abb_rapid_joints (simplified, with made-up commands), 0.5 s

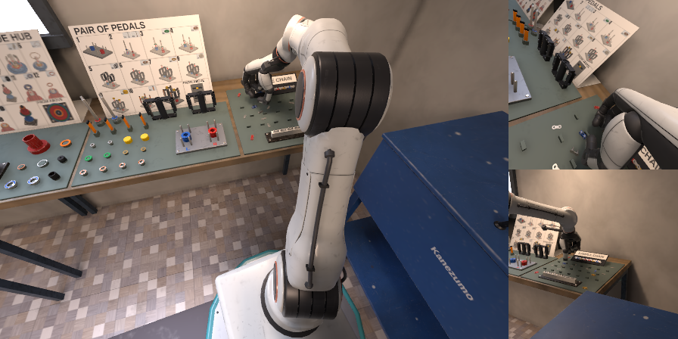R joints 23 20 85 19 61 -78, 697 -155 29, 1 6 -100, 93 37 3, 10, tips 25 44 154, 25 89 157, 9 62 105, -14 57 93, -30 55 84. Torso joints 251. Base. Camera 12 109 510, 59 -21 -78, -36 -93 -1
MoveAbsJ [23.4,19.7,85.4,19.3,61.4,-78.0], v10, fine, tool0;
g_MoveTo 9.7;
Set_thumb [24.6,44.2,154.4];
Set_index [25.3,88.7,156.8];
Set_middle [8.6,61.7,105.4];
Set_ring [-13.7,57.2,93.3];
Set_little [-30.0,55.4,84.5];
Set_torso [250.8];
Set_base [0.0,0.0,0.0];

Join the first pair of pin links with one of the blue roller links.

MoveAbsJ [25.1,28.9,72.1,15.3,82.3,-101.8], v150, fine, tool0;
g_MoveTo 9.8;
Set_thumb [24.6,44.5,154.4];
Set_index [25.4,87.7,156.9];
Set_middle [8.6,61.9,105.7];
Set_ring [-13.7,57.3,93.4];
Set_little [-29.4,55.7,84.1];
Set_base [0.0,-0.1,0.0];
